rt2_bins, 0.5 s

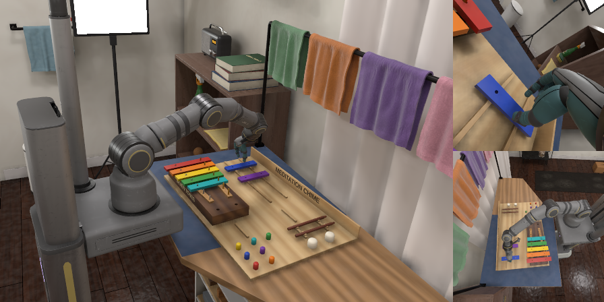R 585 244 66, 11 0 -99, 0 100 0, 20, tips 13 17 105, 13 62 105, 6 37 62. Base. Camera -250 -1035 838, 46 77 -44, 87 -49 4

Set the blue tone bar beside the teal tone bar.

0 128 128 120 128 128 128 185 128 127 128 128 128 128 128 128 128 128 128 128
